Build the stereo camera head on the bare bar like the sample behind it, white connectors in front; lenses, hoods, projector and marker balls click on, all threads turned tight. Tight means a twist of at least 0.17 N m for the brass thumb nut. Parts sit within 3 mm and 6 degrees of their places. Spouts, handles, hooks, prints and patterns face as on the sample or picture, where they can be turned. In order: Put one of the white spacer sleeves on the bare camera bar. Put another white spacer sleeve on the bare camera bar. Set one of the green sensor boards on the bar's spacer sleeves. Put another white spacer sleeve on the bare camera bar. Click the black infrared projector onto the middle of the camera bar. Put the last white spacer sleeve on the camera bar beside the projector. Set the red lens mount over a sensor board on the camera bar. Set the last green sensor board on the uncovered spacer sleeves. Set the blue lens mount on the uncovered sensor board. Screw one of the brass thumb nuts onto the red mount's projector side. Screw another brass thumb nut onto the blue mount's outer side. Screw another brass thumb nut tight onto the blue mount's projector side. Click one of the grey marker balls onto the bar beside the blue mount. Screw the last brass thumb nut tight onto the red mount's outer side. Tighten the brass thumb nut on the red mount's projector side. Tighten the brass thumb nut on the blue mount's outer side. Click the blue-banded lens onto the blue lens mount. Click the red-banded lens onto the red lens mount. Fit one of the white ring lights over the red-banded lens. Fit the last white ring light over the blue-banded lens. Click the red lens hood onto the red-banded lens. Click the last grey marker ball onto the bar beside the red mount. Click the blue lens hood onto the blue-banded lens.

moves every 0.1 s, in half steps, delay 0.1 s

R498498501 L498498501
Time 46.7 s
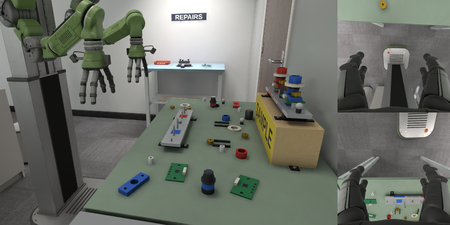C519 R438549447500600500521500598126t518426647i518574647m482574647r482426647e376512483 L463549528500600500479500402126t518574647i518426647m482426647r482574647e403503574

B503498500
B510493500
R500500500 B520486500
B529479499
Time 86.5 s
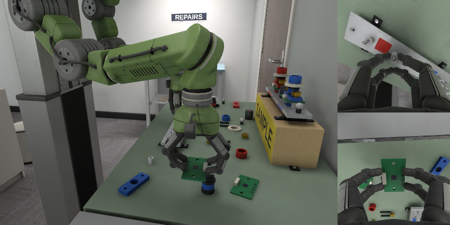C519 R513570361500600500403500524038t518471632i518524629m482529631r482471631e445514397 L508576472500600499530499405010t518514646i518488646m482495643r482506643e440516507

L498514502t500490496i500513494m500508496r500492496
L498506502500502500500t500497499i500505499m500503499r500497499
L498502500t500501500i500499500m500499500r500501500
Lt500501500i500499500m500499500r500501500
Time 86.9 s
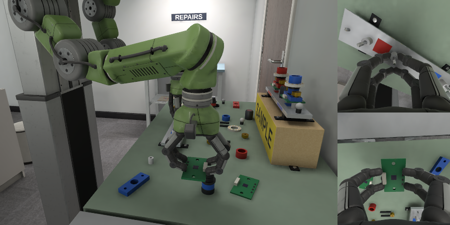C519 R513570361500600500403500524038t518471632i518524629m482529631r482471631e445514397 L508579472500600499529499404011t518514646i518487646m482494644r482507644e439516507

Lt500502500i500498500m500498500r500502500
L498500500500498500500t500502500i500498500m500498500r500502500
L498496500t500504500i500497500m500497500r500503500
L500484500t500503500i500496500m500493501r500506501
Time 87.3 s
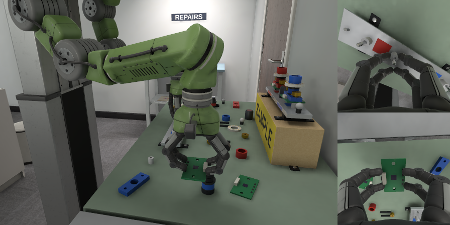C519 R513570361500600500403500524038t518471632i518524629m482529631r482471631e445514397 L508579472500600499529499404016t518517646i518485646m482492644r482509644e440516507

L502468502500498500500t500501500m500492502r500508502
L513446505500488500500t500506500i500492500m500487502r500513502
L531434511500474500500t500511500i500488500m500484502r500516502
L562446519500450500500m500486501r500513501
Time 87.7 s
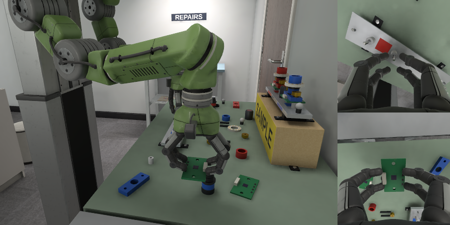C519 R513570361500600500403500524038t518471632i518524629m482529631r482471631e445514397 L510570473500600499535499406028t518522646i518478646m482481646r482520646e442514505

L588468525502430500500
L605486529502416500500i500497500
L612496532500408500500
L614498534500406500500
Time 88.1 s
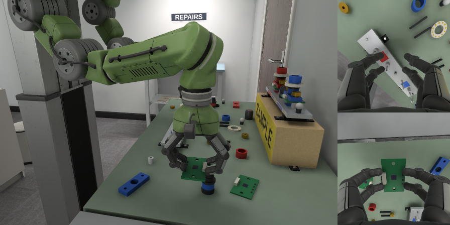C519 R513570361501600500403500524038t518471632i518524629m482529631r482471631e445514397 L527565477500600499572499431044t518530646i518470646m482470646r482529646e454515500

L617498535502406500500
L615498535502406500500
L614498534500406498500
L614500532502408498500
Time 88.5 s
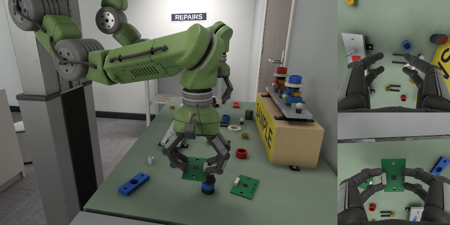C519 R513570361500600500403500524038t518471632i518524629m482529631r482471631e445514397 L552565485499600500600501494044t518530646i518470646m482470646r482530646e477516496

L612508532502408498500
L601528528502418498500
L583546522500432498500
L553546515499456496500
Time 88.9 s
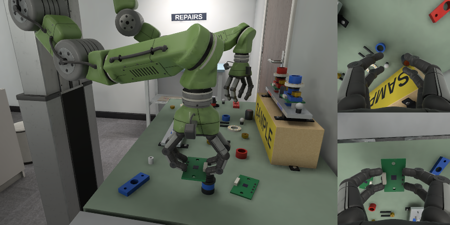C519 R513570361500600500403500524038t518471632i518524629m482529631r482471631e445514397 L576567491499600500582501557044t518530646i518470646m482470646r482530646e499513496

L524534507501478496500
L504518501502492498500
L498504498500498498500
hold
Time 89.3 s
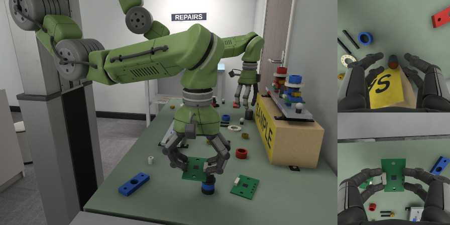C519 R513570362500600500403500524038t518471632i518524629m482529631r482471631e444514397 L583575494499600500568500573044t518530646i518470646m482470646r482530646e506512497

hold
hold
hold
hold
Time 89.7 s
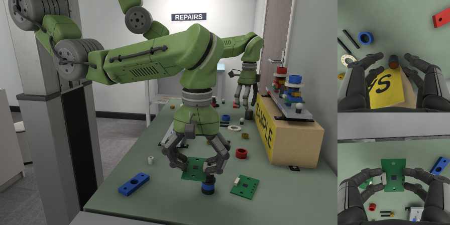C519 R513570361500600500403500524038t518471632i518524629m482529631r482471631e445514397 L583575493500600500568500573044t518530646i518470646m482470646r482530646e506512497

hold
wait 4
L496498501
hold
hold
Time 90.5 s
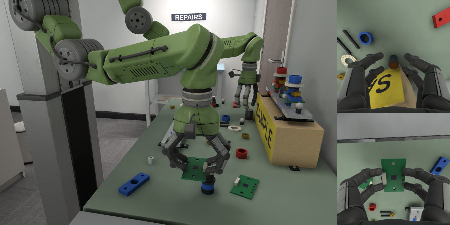C519 R513570361500600500403500524038t518471632i518524629m482529631r482471631e445514397 L583575493500600500568500573044t518530646i518470646m482470646r482530646e506512497

L498498500
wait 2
L498502500
L498506500
L500516500
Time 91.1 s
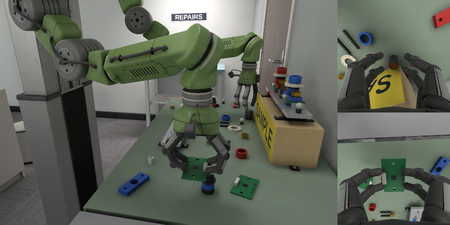C519 R513570361500600500403500524038t518471632i518524629m482529631r482471631e445514397 L583575493500600500568500573044t518530646i518470646m482470646r482530646e506512497

L500524500
L498530500
L498528498t500498500i500503500m500502500r500498500
L498520500t500493500i500508500m500508500r500492500
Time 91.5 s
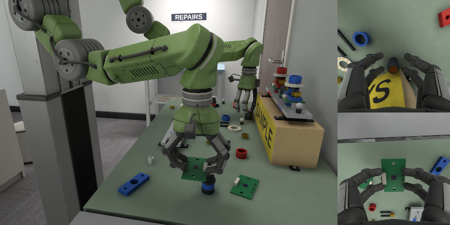C519 R513570361500600500403500524038t518471632i518524629m482529631r482471631e445514397 L583581493500600500568500573044t518530646i518470646m482470646r482530646e506513497

L498508500t500498500i500501500m500502500r500499500
L496502501t500496500i500507499m500507499r500493499
L498500500t500499500i500502500m500502500r500498500
Lt500496500i500504500m500504500r500496500
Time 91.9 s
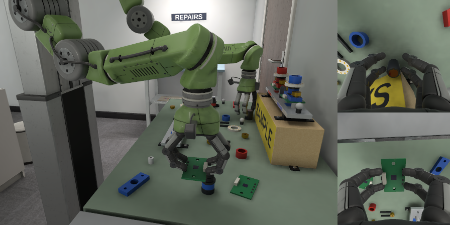C519 R513570361500600500403500524038t518471632i518524629m482529631r482471631e445514397 L583583493500600500568500573032t518525646i518476646m482476646r482524646e506513497

Lt500496501i500504501m500499501r500501501
Lm500499500
Lt500499500i500503499m500504499r500496499
Lt500493497i500511496m500514496r500486496
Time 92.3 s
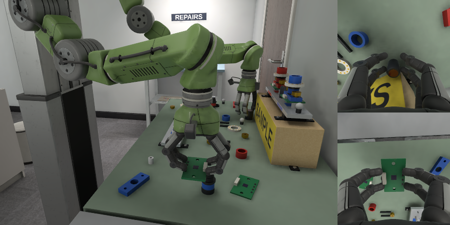C519 R513570361500600500403500524038t518471632i518524629m482529631r482471631e445514397 L583583493500600500568500573025t518521647i518480647m482476646r482524647e506513497

Lt500488495i500518493m500521493r500479493
Lt500488495i500517493m500522492r500478492
L498496500t500493498i500510496m500521493
L498488500t500509505i500486506m500503501r500498501
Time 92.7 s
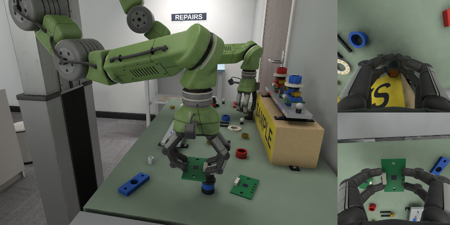C519 R513570361500600500403500524038t518471632i518524629m482529631r482471631e445514397 L583583493500600500568500573000t518510642i518496640m482478646r482522646e506513497

L496474499t500510505r500497501
L487446497500504500500t500508503m500504500
L475422491500510500500m500506499r500495499
L446424479500522500500r500494498
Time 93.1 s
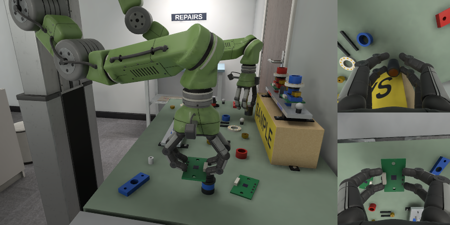C519 R513570361500600500403500524038t518471632i518524629m482529631r482471631e445514397 L582575493500600500570500572021t518519647i518482647m482477648r482523648e505513497

L419440469500532500500i500499500m500507498
L397466460500540502500m500507498r500493498
L383484455500546502500m500508498r500493498
L378498452500550502500m500509498r500492498
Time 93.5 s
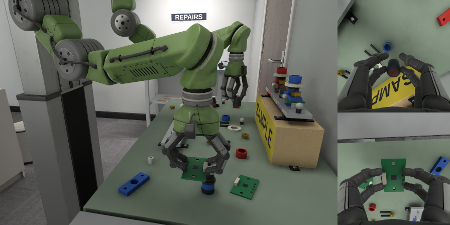C519 R513570361500600500403500524038t518471632i518524629m482529631r482471631e445514397 L561564485501600500587499549022t518519647i518481647m482477648r482523648e485517495

L379500454500550502500m500509497r500491497
L379502454500550502500m500510497
L377502454498550502500r500490497
L379500454498550502500m500510497
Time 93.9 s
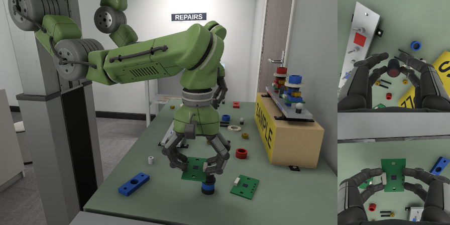C519 R513570361500600500403500524038t518471632i518524629m482529631r482471631e445514397 L539564476502600500598498519022t518519647i518481647m482478648r482523647e469519496

L381502455500548502500m500511496r500489496
L393512461500544502500r500488496
L411524469498536502500m500512496
L442530480498524502500r500488496
